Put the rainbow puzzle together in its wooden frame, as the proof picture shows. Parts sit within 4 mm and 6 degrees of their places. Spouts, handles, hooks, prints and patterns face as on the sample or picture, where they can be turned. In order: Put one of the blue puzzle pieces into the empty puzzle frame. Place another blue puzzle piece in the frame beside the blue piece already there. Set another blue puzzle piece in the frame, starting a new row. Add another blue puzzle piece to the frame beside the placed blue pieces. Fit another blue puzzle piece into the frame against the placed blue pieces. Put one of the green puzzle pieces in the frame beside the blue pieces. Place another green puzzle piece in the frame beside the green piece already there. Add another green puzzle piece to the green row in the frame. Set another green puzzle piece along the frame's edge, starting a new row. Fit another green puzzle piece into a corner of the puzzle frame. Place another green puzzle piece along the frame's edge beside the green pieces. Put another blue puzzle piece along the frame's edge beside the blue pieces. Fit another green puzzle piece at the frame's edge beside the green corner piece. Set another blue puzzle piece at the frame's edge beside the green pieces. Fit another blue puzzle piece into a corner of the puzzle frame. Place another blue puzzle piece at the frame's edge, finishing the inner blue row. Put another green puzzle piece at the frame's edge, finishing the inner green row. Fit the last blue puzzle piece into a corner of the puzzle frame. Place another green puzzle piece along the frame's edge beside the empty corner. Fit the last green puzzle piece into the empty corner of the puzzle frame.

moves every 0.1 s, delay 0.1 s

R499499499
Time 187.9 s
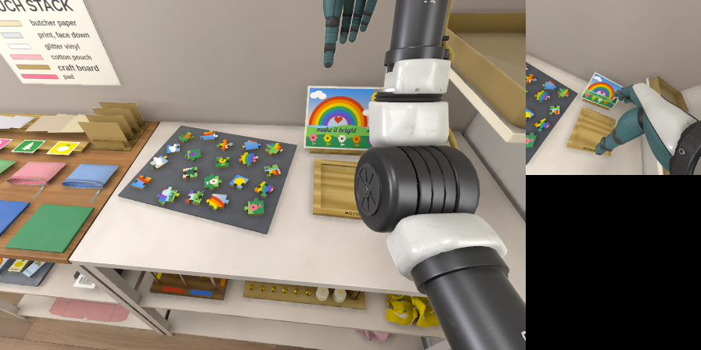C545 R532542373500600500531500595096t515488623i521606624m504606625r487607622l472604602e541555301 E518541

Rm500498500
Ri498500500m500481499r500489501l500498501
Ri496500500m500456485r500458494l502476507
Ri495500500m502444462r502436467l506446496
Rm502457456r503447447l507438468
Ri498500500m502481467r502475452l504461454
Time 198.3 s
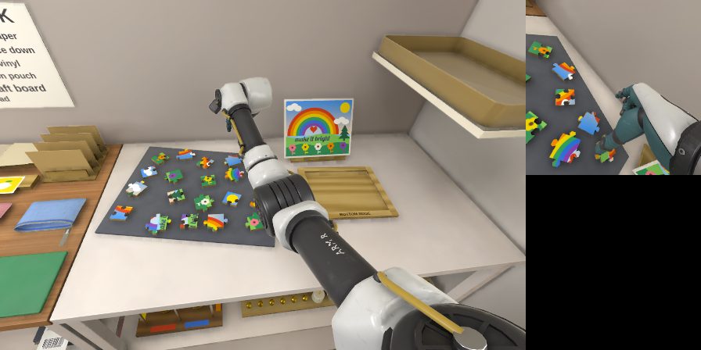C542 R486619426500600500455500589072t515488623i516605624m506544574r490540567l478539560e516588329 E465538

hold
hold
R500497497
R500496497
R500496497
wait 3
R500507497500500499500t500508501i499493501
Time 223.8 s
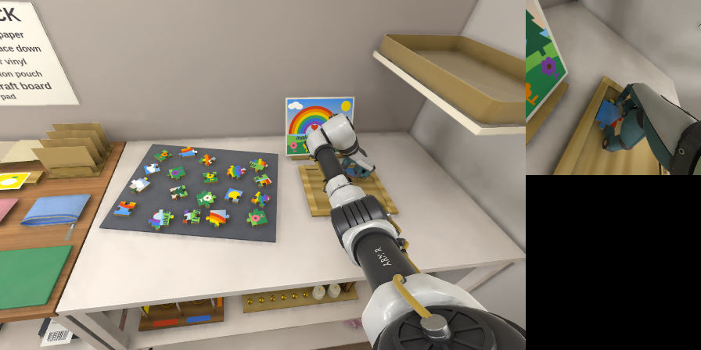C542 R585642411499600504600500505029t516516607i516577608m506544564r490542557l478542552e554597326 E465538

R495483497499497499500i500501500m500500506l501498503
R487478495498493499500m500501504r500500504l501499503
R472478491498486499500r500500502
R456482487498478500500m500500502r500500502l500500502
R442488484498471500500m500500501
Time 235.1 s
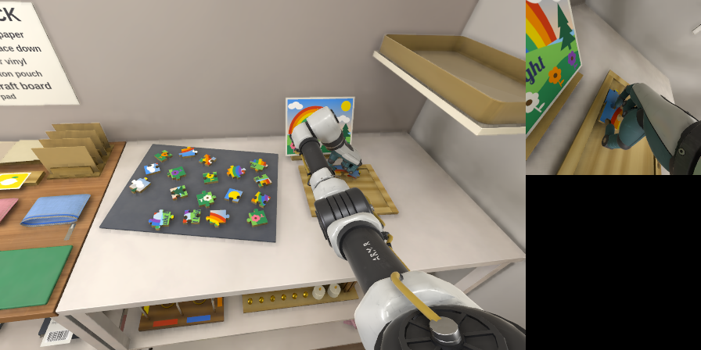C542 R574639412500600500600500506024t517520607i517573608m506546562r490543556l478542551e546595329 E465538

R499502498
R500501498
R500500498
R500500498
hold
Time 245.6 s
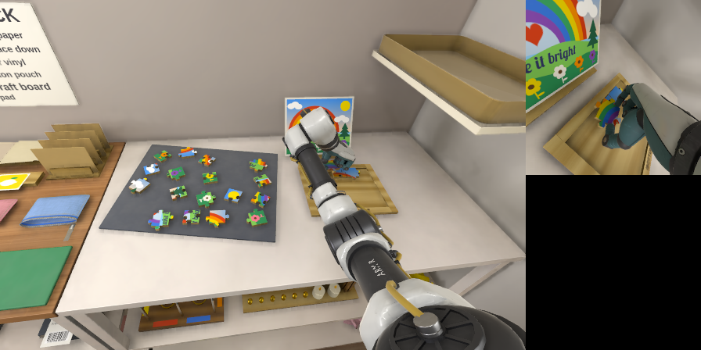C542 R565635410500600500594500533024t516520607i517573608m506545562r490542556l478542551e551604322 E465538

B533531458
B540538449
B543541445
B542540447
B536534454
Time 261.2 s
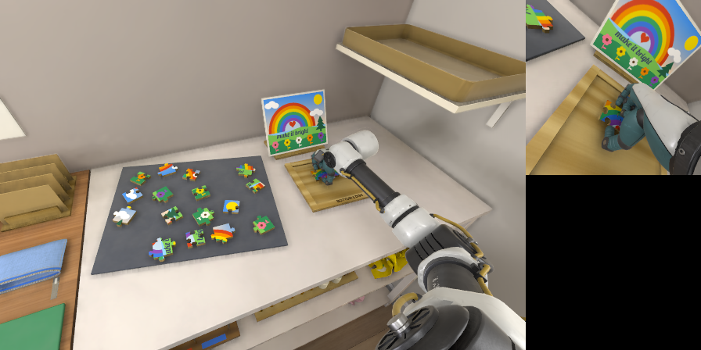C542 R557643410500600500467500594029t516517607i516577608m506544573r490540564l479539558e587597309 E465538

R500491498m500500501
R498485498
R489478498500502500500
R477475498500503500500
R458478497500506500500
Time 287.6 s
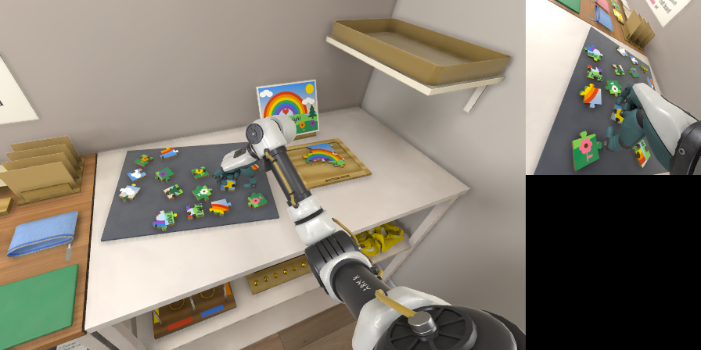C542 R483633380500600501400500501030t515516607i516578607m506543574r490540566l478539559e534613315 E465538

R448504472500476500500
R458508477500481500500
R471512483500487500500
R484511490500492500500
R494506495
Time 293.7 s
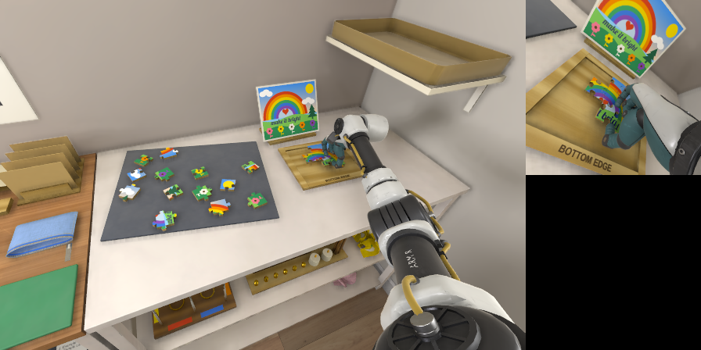C542 R567639426500600500467500594024t517521607i516573608m506545563r489543556l478542551e571593323 E465538

R499498498
hold
R499497498499500500500
R499496498496499500500
R499497497495498499500
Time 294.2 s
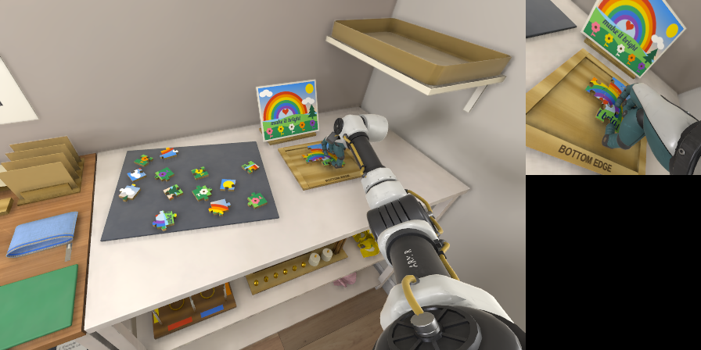C542 R567639426500600499467501594024t517521607i516573608m506545563r489543556l478542551e569592324 E465538

R498499497496499498500
R499501497
R500501498
R499500498
hold
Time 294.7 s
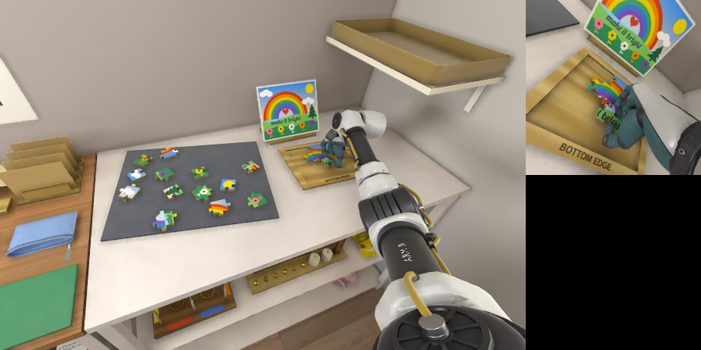C542 R567640425502600494466506594024t517521607i516573608m506545563r489543556l478542551e566591326 E465538

R499499498501500501500
R500500498502500504500
R501499497503500506500
R501499496504499507500
R500499496503499506500
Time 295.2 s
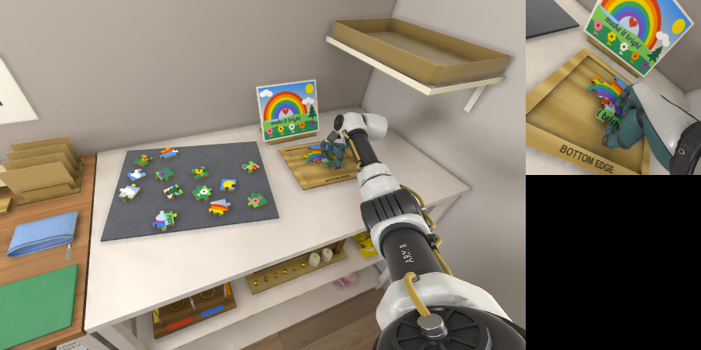C542 R567640425497600496466503594024t517521607i516573608m506545563r489543556l478542551e568591325 E465538

R500500497
R499500498
R499499498
hold
hold
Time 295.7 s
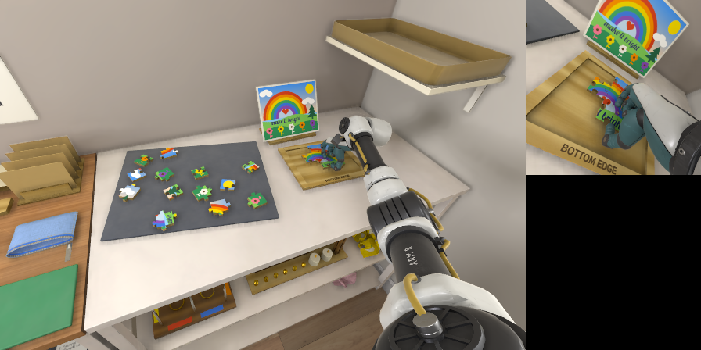C542 R567641425492600499465498594024t517521607i516573608m506545563r489543556l478542551e570592324 E465538

hold
hold
R500497496
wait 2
Rt499513496
hold
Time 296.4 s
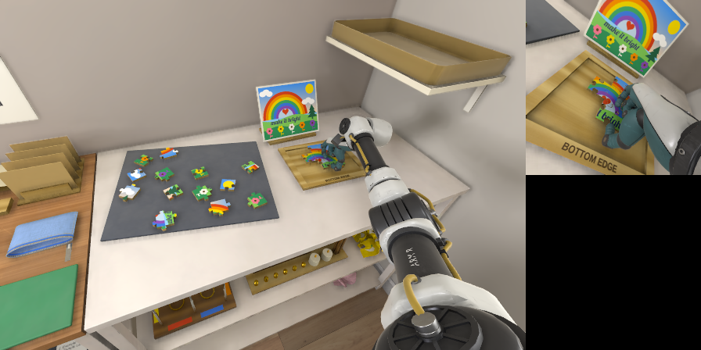C542 R567641425492600498465499594024t516521607i516573608m506545563r489543556l478542551e571592323 E465538

hold
Rt500511497i502489496
Rt501505499i501495499
R499497498t501499500i500501500
Rt500497500i499503500
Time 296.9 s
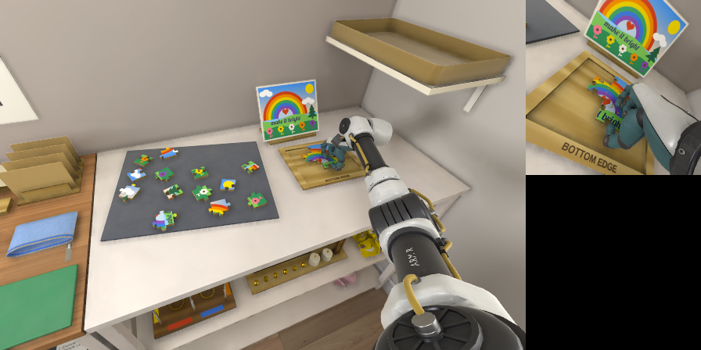C542 R567641425492600498465499594024t516521607i517573608m506545563r489543556l478542551e571592324 E465538

Rt498496500i499504500
R500497497t499496500m500499502r500499502l500499501
Rt501498500m500498506r500498503l500499503
Rm500498507r500498507l501499504
R499495498501500499500t501498501i500502501m500499507r500500505l501498506
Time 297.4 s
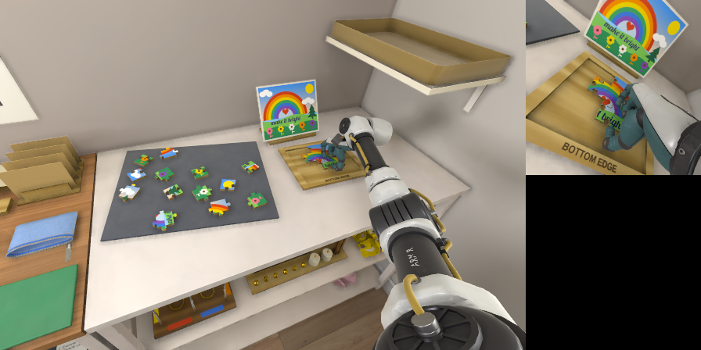C542 R567641425492600498465499594029t515516607i516577608m506544566r490542558l477541553e571592323 E465538

R499489497501500498500m500500506r500499503
R493483494501498497500r500500502l500500503
R483479489501495496500r500500502l501500502
R468481482501491496500m500500501r500500502
R456485475501488496500r500500502
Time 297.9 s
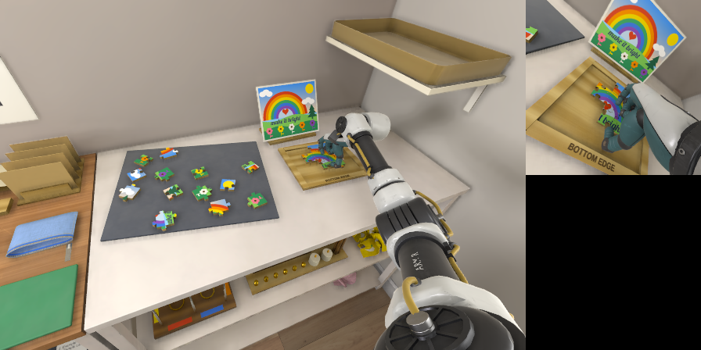C542 R562635422497600500460499592031t516515608i516579609m506543574r490541564l478540558e574593321 E465538

R447491470500485497500l500499501
R442495467500483499500r500499501
R440497467500482500500
R439498466500481501500
R439498466499481501500
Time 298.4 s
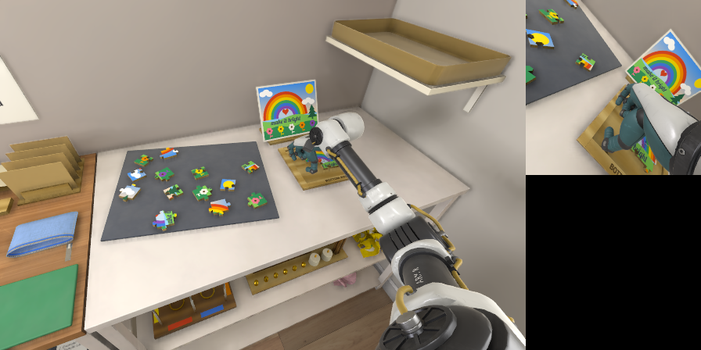C542 R533632407500600501435500576031t516515608i516579609m506543574r490540566l478539560e575601315 E465538

R440499466499482500500
R440498467500482500500
R439498467500482500500
R439497467500482501500
R439498467499482500500
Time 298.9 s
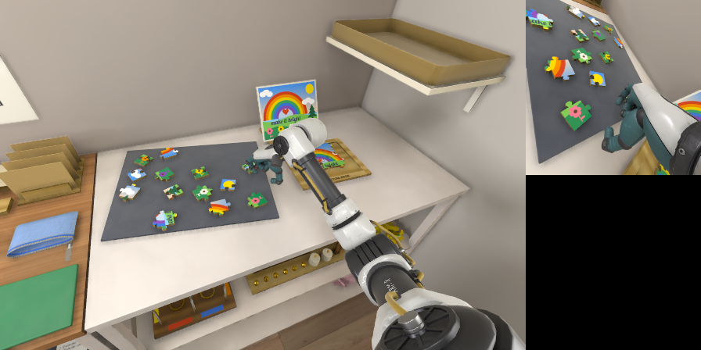C542 R506632392500600501417500555031t516515608i516579609m506543574r490540566l478539560e563610313 E465538

R441498467500482500500
R440498467500482500500
R441499467500482500500
R440498467500482500500
R439498467500482500500
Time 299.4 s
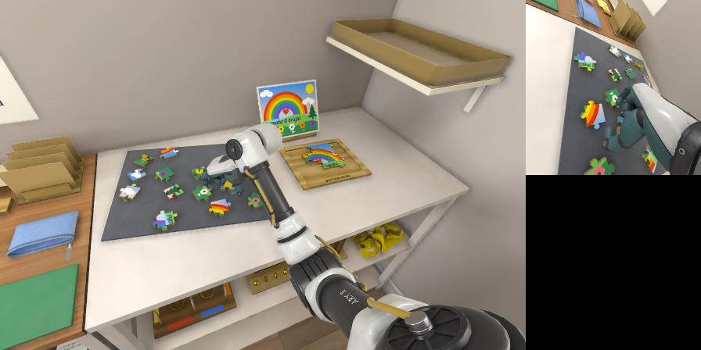C542 R477632376500600501404500527031t516515608i516579609m506543574r490540566l478539560e535619309 E465538

R439498467500482500500
R443500468500483500500
R449504471500485500500
R460509477500488500500
R472513484500492500500
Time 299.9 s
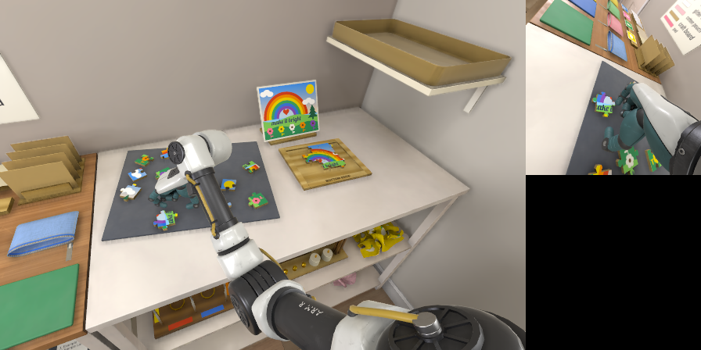C542 R449635360500600500400500497031t516515608i516579609m506543574r490540566l478539560e505616299 E465538

R484511491500495501500
hold
R499500498
hold
hold
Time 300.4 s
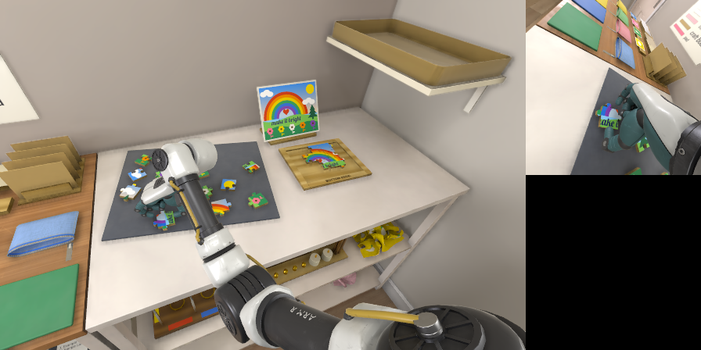C542 R444638358500600500400500492031t516515608i516579609m506543574r490540566l478539560e502616297 E465538

hold
hold
R500499500
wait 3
R500504499
R500510500
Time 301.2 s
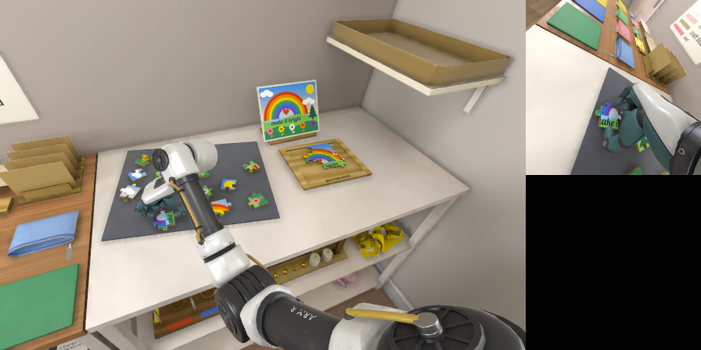C542 R444638358500600500400500493031t516515608i516579609m506543574r490540566l478539560e503616297 E465538

R500512499
R500508499
hold
hold
hold
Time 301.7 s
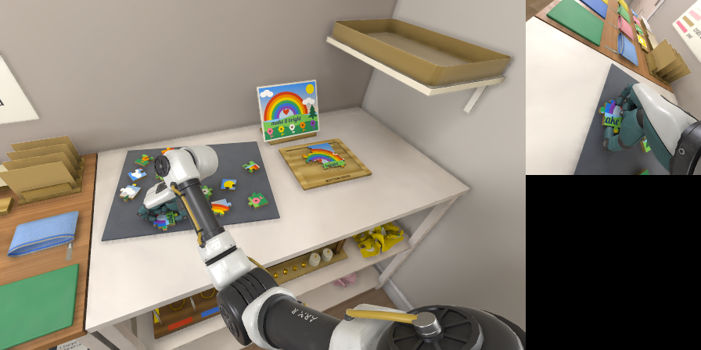C542 R444642359500600500400500493031t516515608i516579609m506543574r490540566l478539560e503617297 E465538

Rt500504498i500495498
Rt501512498i501489498
hold
Rt500501499i500499499
Rt500504498i501495497m500500499r500500499l501501499
Rt500509497i502490496m500500497r500500497l501501497
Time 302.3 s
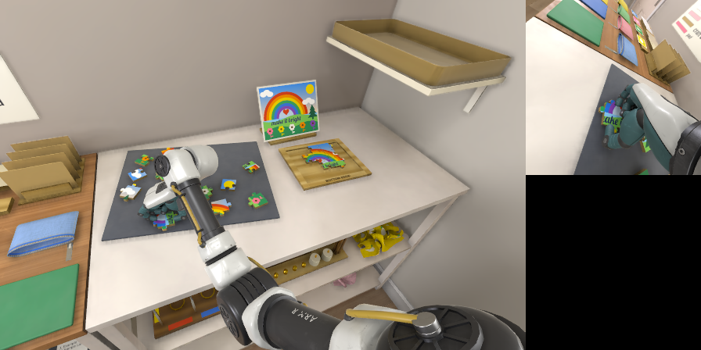C542 R444642359499600500400499493026t516519607i516575608m506543574r490540566l478539560e503617297 E465538

Rt500512497i502488496
Rt500512497m500500497r500500497
Rt500512497i502487496m500500497r500500497l501500498
Rm500500497l501500498
Rm500500497r500500497l500500498
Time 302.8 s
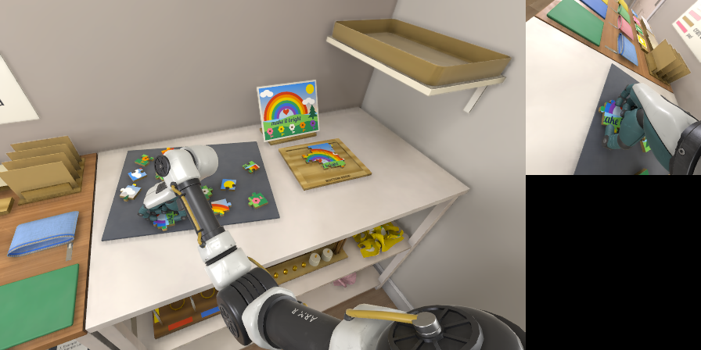C542 R445642359500600500400500493025t517519607i516575608m506543569r490540561l479540555e504617297 E465538

Rm500500497r500501497l500500498
R499497499
R499493499m500500497r500501497l500501498
R503485501500502499500
R509477504500504499500
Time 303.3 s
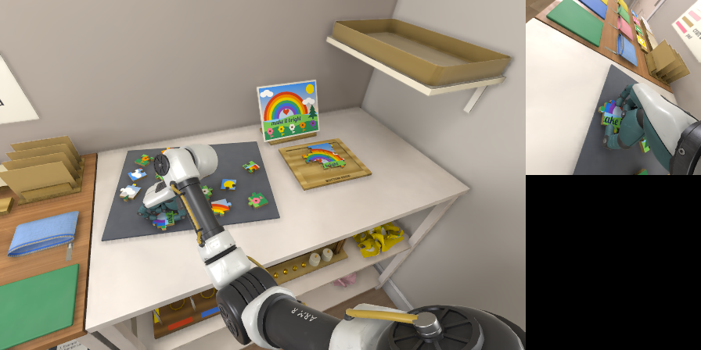C542 R444641359500600500400500493025t517519607i516575608m506543565r490541558l478540553e503617297 E465538

R521475511500509500500m500501498r500501499l500501499
R536480519500515500500
R550487527500521500500
R558494531500524500500m500501499r500501499l500501499
R561497532500525500500
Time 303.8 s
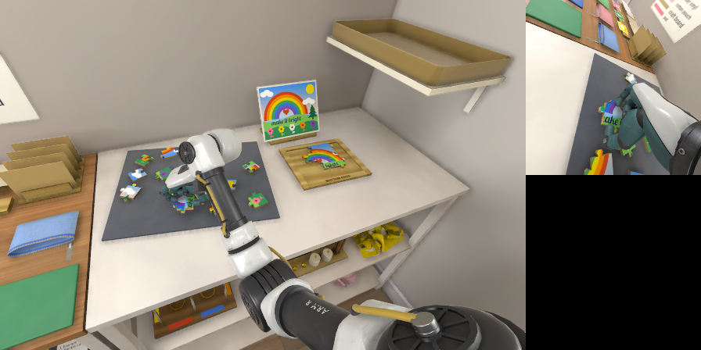C542 R460633368500600500401500516026t517519607i516575608m506544563r490542556l478541552e513618302 E465538

R562499533500526500500
R560498532500525500500
R560498532500525500500
R562498533501525499500
R561499533501525499500
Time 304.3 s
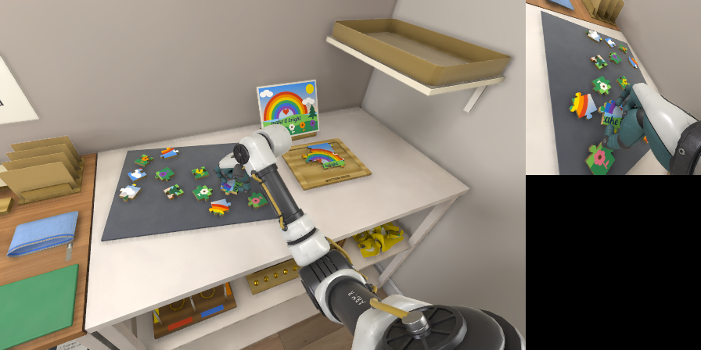C542 R490632384500600500417500556026t517519607i516575608m506545562r490543556l478542551e541619308 E465538

R562499533500526500500
R560498533500526500500
R561498534500526500500
R561498533501525499500
R561498532501525499500
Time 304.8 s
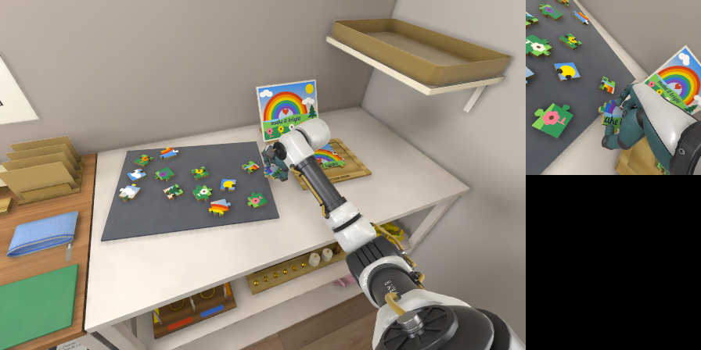C542 R523633403500600499453500588026t517519607i516575608m506545562r490543556l478542551e566609313 E465538

R562498533501526499500
R557500531500524500500
R552504528500522500500
R540509521501517499500
R528513514501512499500
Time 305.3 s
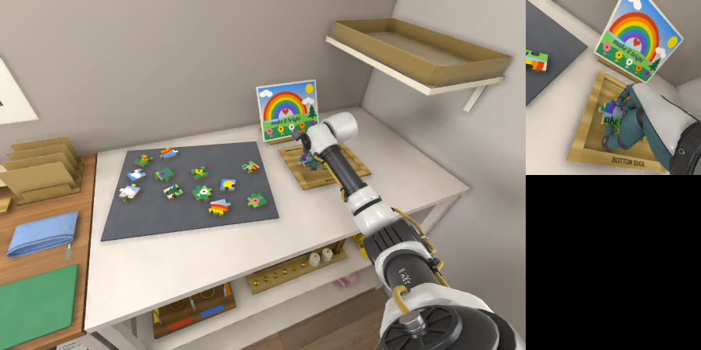C542 R548634418499600499487501599026t517519607i516575608m506545562r490543556l478542551e570603316 E465538

R515512507501507499500
hold
R500500499
hold
hold
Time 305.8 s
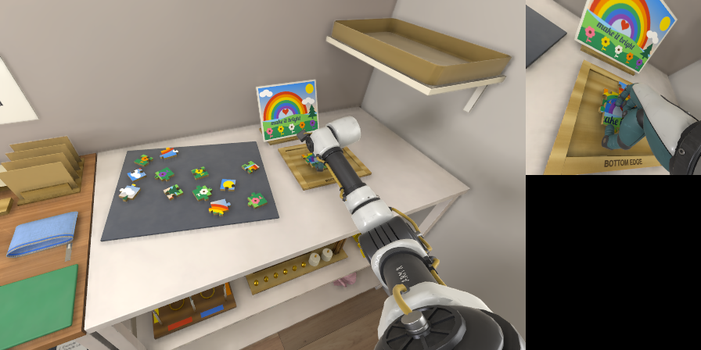C542 R554638421500600500496500600026t517519607i516575608m506545562r490543556l478542551e568603317 E465538

R500499498501498502500
R501500497503495506500
R502501496504495508500
R502501496504497507500
R500501497
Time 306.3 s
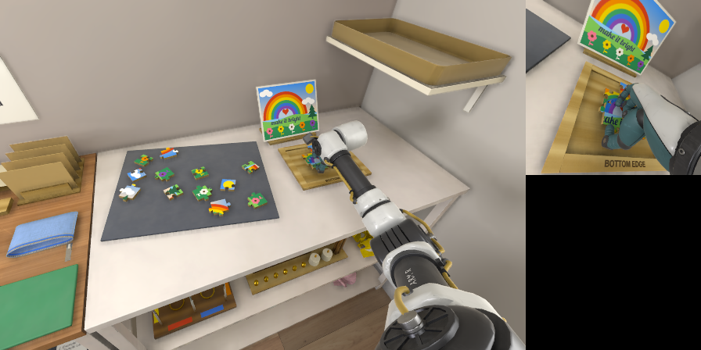C542 R554639420493600504491496599026t517519607i516575608m506545562r490543556l478542551e573602315 E465538

R499501499
R499500500
R499499500500501500500
R500499500500502499500
R499499500498501496500
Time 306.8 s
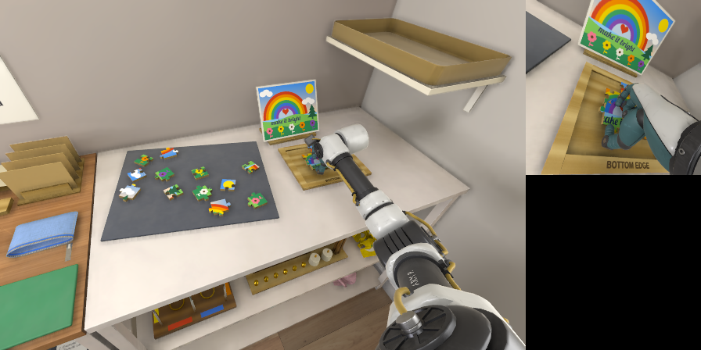C542 R554640421491599505491495599026t517519607i516575608m506545562r490543556l478542551e575602315 E465538

R499499499497500494500
R498498498497499493500
R499498497497499494500
R499499498
hold
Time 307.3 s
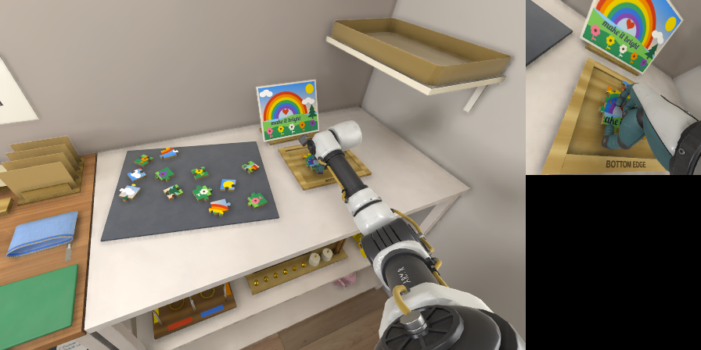C542 R554641420500600500491500600026t517519607i516575608m506545562r490543556l478542551e569603317 E465538

hold
hold
Rt499506498i501493498
Rt500499500i500499500
Rt499498501i500502500
Rt499497501i500503500
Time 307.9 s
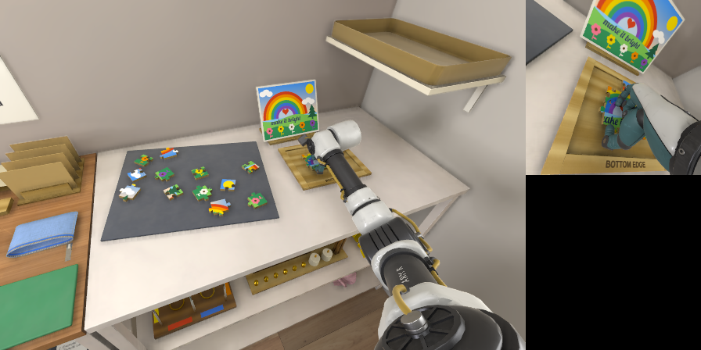C542 R554641421500600500491500600027t516518607i516575608m506545562r490543556l478542551e568603317 E465538

Rt500498500i500504500m500499502r500499502l500499501
Rm500499506r500499504l500499502
hold
Rr500500503
Rr500500502l501500501
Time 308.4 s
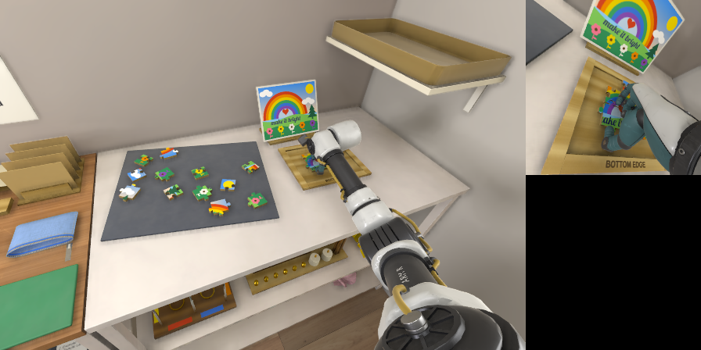C542 R554641421500600500491500600030t516516607i516578608m506544568r490541560l478541553e568603317 E465538

Rl501500502
Rr500499501
hold
Rl500499501
R500496498
R499492498
R497487498m500499502r500500501l500500501
R488482497500499500500m500499504r500500502l500500502
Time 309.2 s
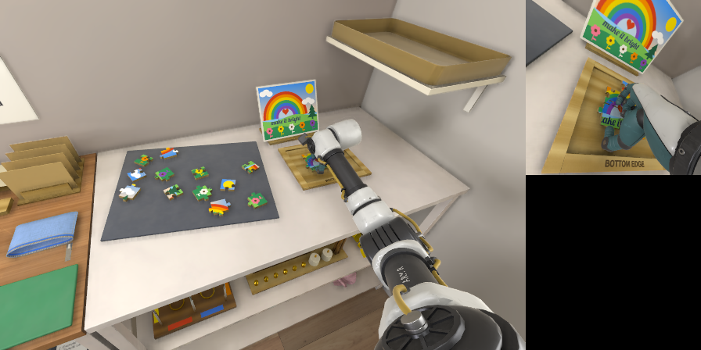C542 R554640420500600500491500600030t516516607i516578608m506544568r490541561l478540555e569603317 E465538

R476480496500497500500m500500505
R460483493500494500500m500500504r500500502
R448487492500493500500r500500502l500500502
R440493491500492500500r500500502
R437496491500492500500r500500502
